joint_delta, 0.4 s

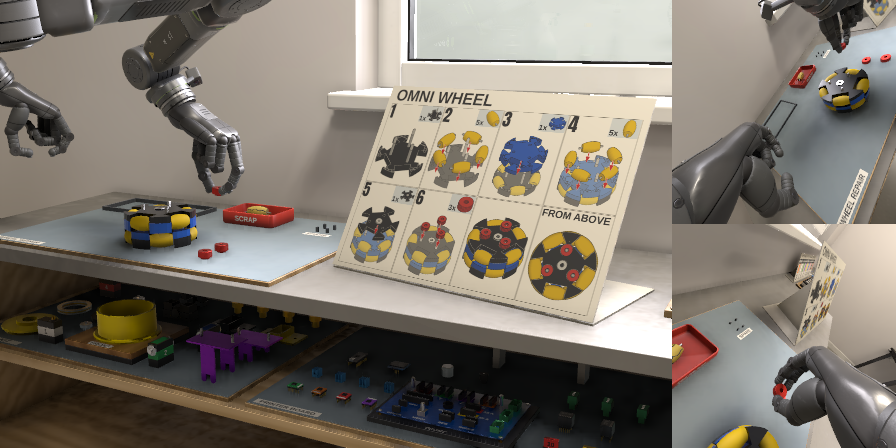R joints 104 21 -119 95 -99 98 -25, 483 -178 106, 0 0 -100, 13 -99 0, 13, tips 15 33 124, 24 61 125, 6 61 125, -10 42 56, -22 42 51. L joints 56 54 -58 128 51 -73 37, 423 154 136, -1 0 -100, -87 49 0, 14, tips 17 -27 106, 17 -67 108, 6 -44 74, -10 -40 66, -21 -39 60. Torso joints 252. Base. Camera -662 -1024 361, 86 47 -22, 48 -88 -1

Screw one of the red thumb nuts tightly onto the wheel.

R538528462647313363269487t500511497i499495499m501495498r499501500l500500500 L500500500500500500500499t500500500i500500500m500500500r500500500l500500500 B500500500
